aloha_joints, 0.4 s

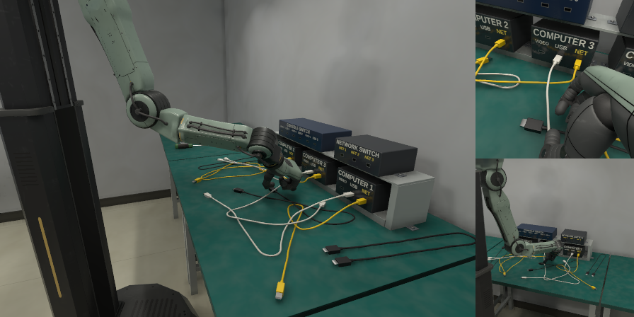R joints 17 11 71 42 -67 -35, 588 20 831, -15 43 -89, 96 27 -3, 14, tips 22 33 128, 23 80 130, 8 52 89, -13 48 79. Torso joints 794. Base. Camera 392 -838 1211, 6 95 -30, 100 -7 -2
[0.292, 0.194, 1.230, 0.740, -1.161, -0.610, 0.12, 0.022, 0.033, 0.128, 0.023, 0.080, 0.130, 0.008, 0.052, 0.089, -0.013, 0.048, 0.079, 0.794, 0.000, 0.000, 0.000]

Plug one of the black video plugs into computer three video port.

[0.245, 0.225, 1.121, 0.762, -1.140, -0.708, 0.12, 0.022, 0.033, 0.128, 0.023, 0.080, 0.130, 0.008, 0.052, 0.089, -0.013, 0.049, 0.079, 0.794, 0.000, 0.000, -0.001]
